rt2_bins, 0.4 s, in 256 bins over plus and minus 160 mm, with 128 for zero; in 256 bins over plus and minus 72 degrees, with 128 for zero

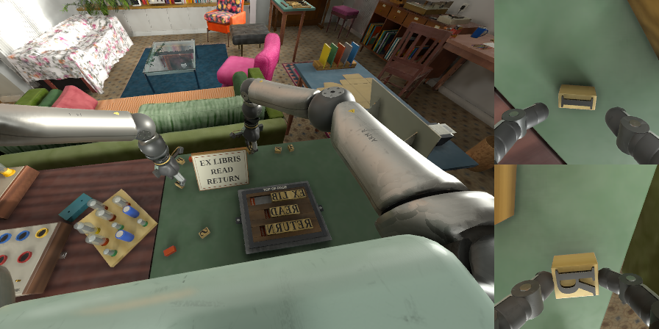R 666 -108 61, 3 1 -100, 96 28 3, 33, tips 0 -27 145, 23 92 137, 0 24 147, -23 92 137. L 534 241 55, 2 2 -100, -63 -78 -3, 47, tips 0 33 145, 23 -102 129, 0 -31 147, -23 -98 133. Base. Head -9 54. Camera 129 -10 682, 57 -9 -81, -15 -99 0

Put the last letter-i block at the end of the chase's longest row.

0 102 101 145 128 126 166 219 128 128 128 128 128 128 128 128 128 128 128 128 128 128 128 128 128 128 161 128 128 128 128 128 128 128 128 128 128 128 128 128 128 128 128 128
